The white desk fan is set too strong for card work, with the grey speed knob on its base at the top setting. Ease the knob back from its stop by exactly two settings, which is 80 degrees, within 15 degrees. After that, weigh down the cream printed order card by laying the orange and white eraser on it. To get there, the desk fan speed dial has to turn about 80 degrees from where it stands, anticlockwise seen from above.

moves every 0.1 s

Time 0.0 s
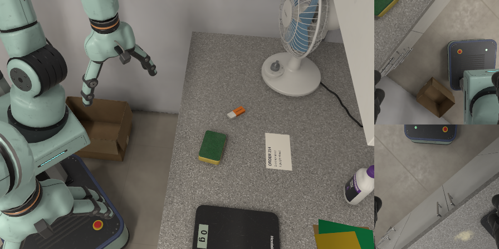C555 R442653298500600500578500563152t500408677i515590678m485590678e353582297 L456654395500600500422500437152t500592677i515409678m485409678e387568447

hold
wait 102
L508503507498500498500t500499500i500501500m500501500
L517506515496499496500t500495500i500505500m500505500
L526508523494499495500t500492500i500508500m500508500
L532510528492499493500t500490500i500510500m500510500
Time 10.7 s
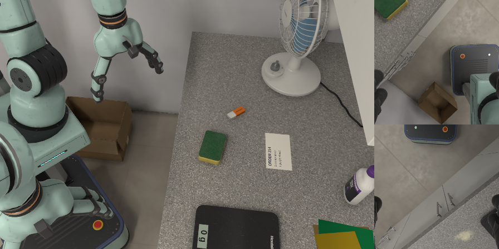C555 R442653298500600500578500563152t500408677i515590678m485590678e353582297 L463656400504600495423500436150t500587677i515415678m485415678e385569448

L537512531491498492500t500490500i500510500m500510500
L538513533492498491500t500491500i500510500m500510500
L539513534492498490500t500493500i500510500m500510500
L540513533492498490500t500494500i500510500m500510500
L540513533492498490500t500494500i500511500m500511500
